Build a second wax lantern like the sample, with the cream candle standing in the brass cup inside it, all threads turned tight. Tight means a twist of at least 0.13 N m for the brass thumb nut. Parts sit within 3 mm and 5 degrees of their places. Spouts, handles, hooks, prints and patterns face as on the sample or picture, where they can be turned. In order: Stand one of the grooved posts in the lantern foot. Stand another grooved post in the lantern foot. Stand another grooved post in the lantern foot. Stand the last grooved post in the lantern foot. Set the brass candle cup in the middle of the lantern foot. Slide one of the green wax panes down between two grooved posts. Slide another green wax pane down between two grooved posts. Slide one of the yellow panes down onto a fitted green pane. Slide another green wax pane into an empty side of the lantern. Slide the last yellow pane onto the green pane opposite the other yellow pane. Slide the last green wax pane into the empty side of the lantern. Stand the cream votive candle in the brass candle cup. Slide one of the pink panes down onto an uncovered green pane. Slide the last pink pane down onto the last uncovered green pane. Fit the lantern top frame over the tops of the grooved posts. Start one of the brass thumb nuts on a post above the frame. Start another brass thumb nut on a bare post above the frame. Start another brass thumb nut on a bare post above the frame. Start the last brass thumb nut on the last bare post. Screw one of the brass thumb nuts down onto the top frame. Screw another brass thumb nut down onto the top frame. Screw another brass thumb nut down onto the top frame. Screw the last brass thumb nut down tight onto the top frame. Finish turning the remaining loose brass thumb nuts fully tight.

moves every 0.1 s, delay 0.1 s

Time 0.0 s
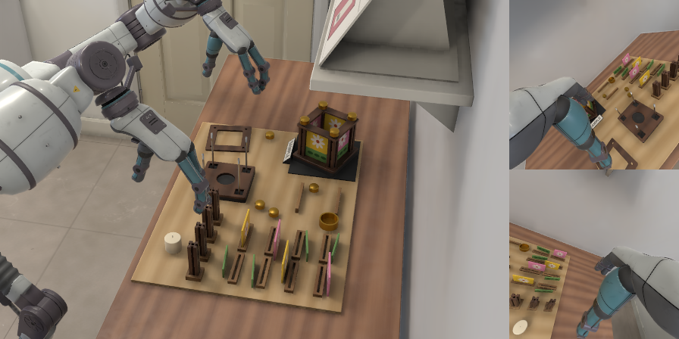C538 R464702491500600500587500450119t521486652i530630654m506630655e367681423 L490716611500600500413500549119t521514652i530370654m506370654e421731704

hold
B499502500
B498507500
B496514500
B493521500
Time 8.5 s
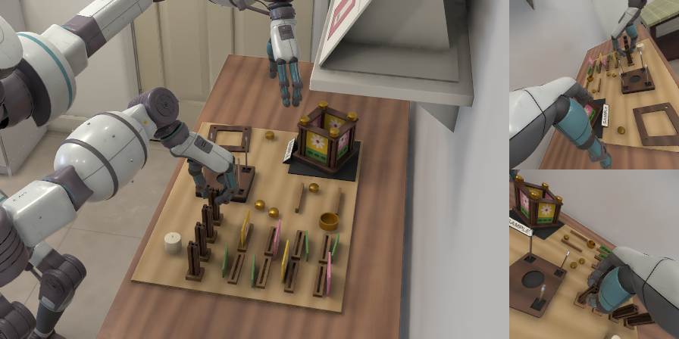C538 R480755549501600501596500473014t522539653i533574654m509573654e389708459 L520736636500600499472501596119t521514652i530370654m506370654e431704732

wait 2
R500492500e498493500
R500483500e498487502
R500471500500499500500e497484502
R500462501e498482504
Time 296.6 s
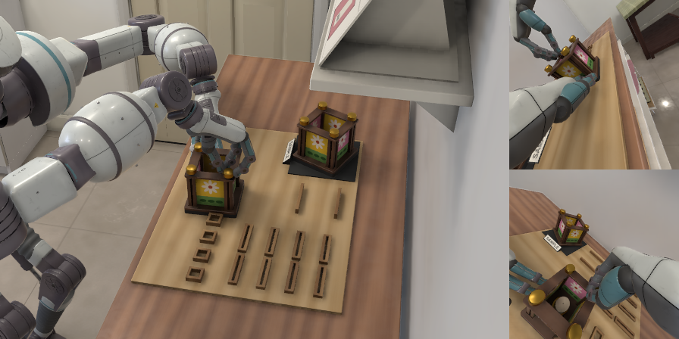C538 R487744559502600502600498506001t525547653i531557651m509580655e390697463 L477778614519598497481507598036t573372592i538323619m506310625e419756740

R504501496500513500500
R503501496499512500500
R503501496499512500500 Lm500504504
R503501496499513500500e504488510
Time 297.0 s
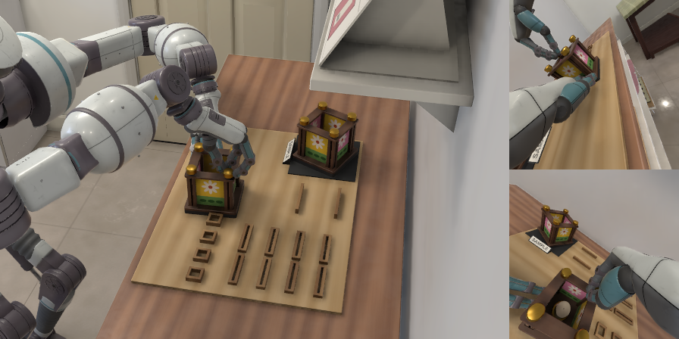C538 R487744559503600502599498488002t525546653i532557652m509580655e392694466 L477778614519598497481506598036t573372592i538323619m506310625e420756740

R503501495499513500500 Lm500505505
R503501495500513500500t495520492i500501500
R503501495500512501500
R503501495499512501500 Lm500505506
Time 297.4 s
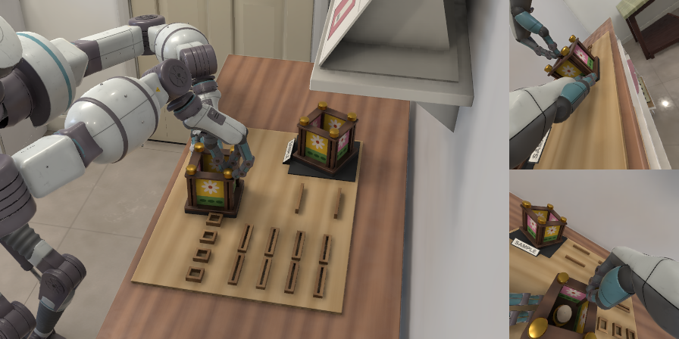C538 R488744559503600501596497471002t525546653i532557652m509580655e394691470 L477778614519598497481506598036t573372592i538322619m506310625e420756740

R502501495499513500500
R502501494499513500500 Li502507507
R502501494500513500500e505492511 Lm500506506
R502501494500513501500 Lm500506507
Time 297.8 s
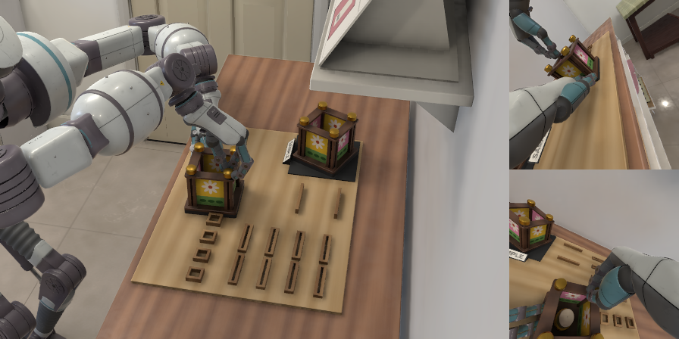C538 R488744559503600501589497455002t524546653i532557651m510581655e397689475 L477778614519598497481506598036t573372592i538322619m506310625e420756740

R502501494499513501500 Li503507508
R502501494499513501500t495521492i501502501m498483493
R501501494499513500500
R501501494499513500500
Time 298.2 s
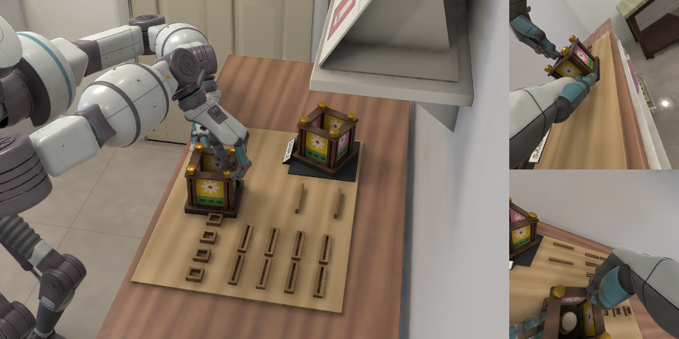C538 R489744559503600500579498439004t523545653i532557651m510581655e399686480 L477778614519598497481506598036t573372592i538322619m506310625e420756740

R501501494499513501500t498522492i499496499m499484494
R501500494500512501500e504493511
R500500494500511500500e503494509
R499501494499509500500
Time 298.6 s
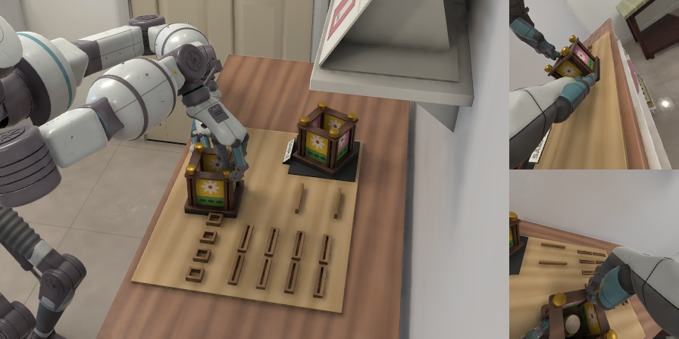C538 R489744559503600500568498426004t521544653i532556652m509581655e402685484 L478778614519598497481507598036t573372592i538323619m506310625e420756740

R500501494
R500501494499502501500
Lm500506506
hold
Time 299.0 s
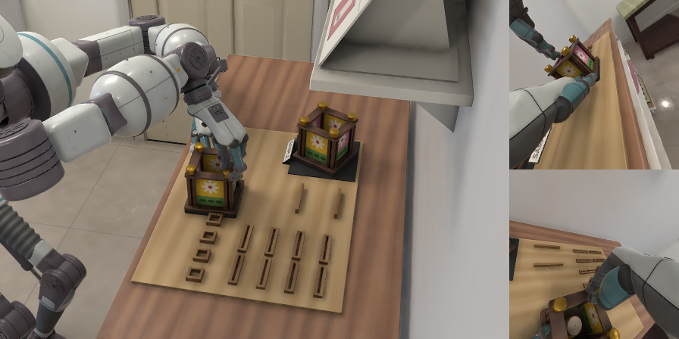C538 R489744558503600499562498421004t520544653i532556652m510581655e403684487 L478778614519598497481507598036t573372592i538323619m506310625e420756740

Rt500518494i499498499m499488495 Lm500507506
Rt500506499i500499500m500496499
Rt500499500i500501500m500501500 Lm500507507
Lm500508508
Ri500503500m500501500
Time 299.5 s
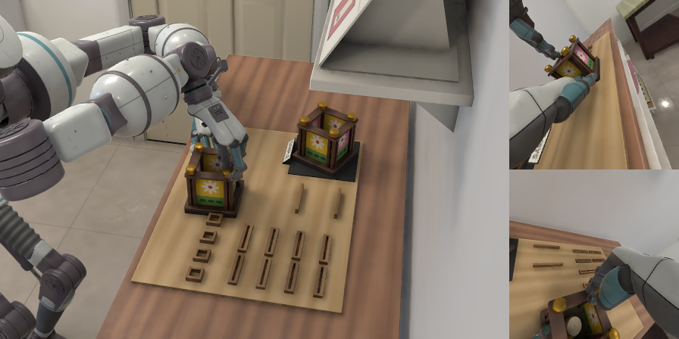C538 R489744558503600499562498421006t520541654i532555652m510581656e403684487 L478778614519598497481507598035t573372592i538323619m506311625e420756740

Rt500500499m500501500
Rt500498500i501505501m500503500 Li502508507m500508509
Rt500495499i502514502m500505499
Rt501491499i502524503m499507499
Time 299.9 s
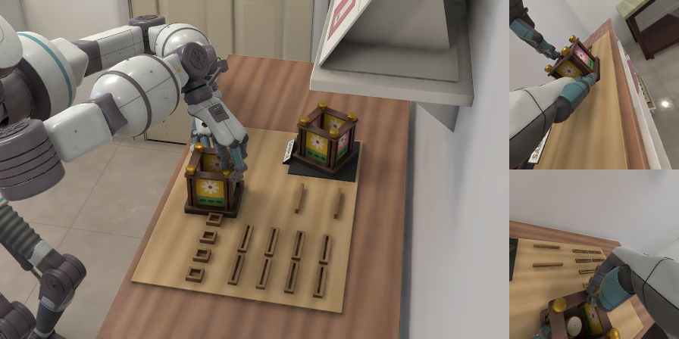C538 R489744558503600499562497421009t520540653i531556650m510583656e403684487 L478778614519598497481507598035t573372592i538323620m506311625e420756740

Rt501494500i502531504 Lm501507508
Ri501531504m500501500 Li502506507m501507508
Rt500500501i500513502m500498500
Rt500501500i500498501m500497500 Li503506507m501505506
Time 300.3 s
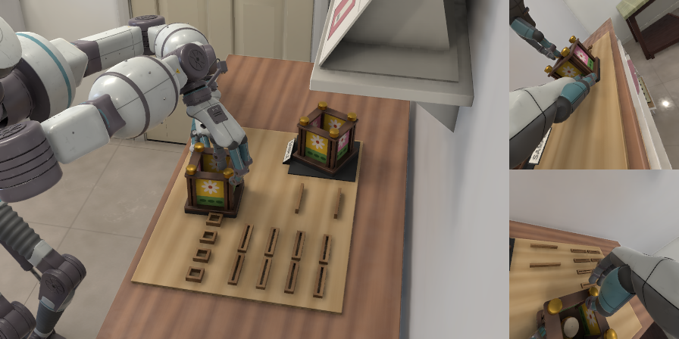C538 R488744556503600499561497421035t521532653i533586654m509589655e402684486 L477778614519598497481507598034t573372592i537324620m506312627e420756740

Ri500492500m500497500
Rm500497500
hold
Rm500498500 Li502506507m501505506
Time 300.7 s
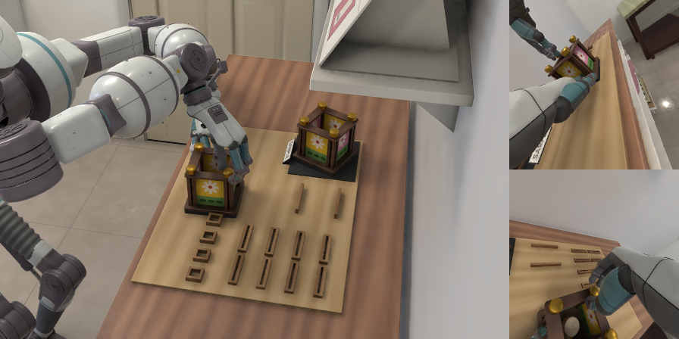C538 R489744557503600499561497421030t521534653i533583654m509585655e403684486 L477778614519598497481507598035t573372592i538324620m506311627e419757740

Rm500498500
R501501500500498500500 Li503506506m501504505
R501500499501488501500 Li503505505
R501500498501475501500
R500500497501463500500e479512464 Li502506506m501505505
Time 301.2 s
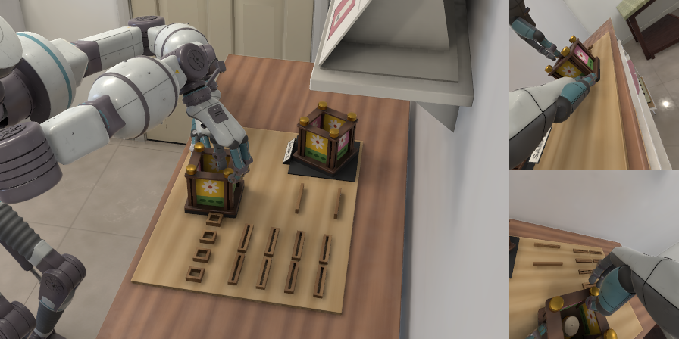C538 R489744557502600499567498426029t521534653i533583654m509583655e402685484 L478778614519598497481507598035t573372592i538323620m506310626e419757740

R499501498501455500500 Lm501506505
R499500499501452500500e476524459 Lm501505504
R501501499501453500500 Lm501505504
R501501499501455500500e484529471 Lm501506505
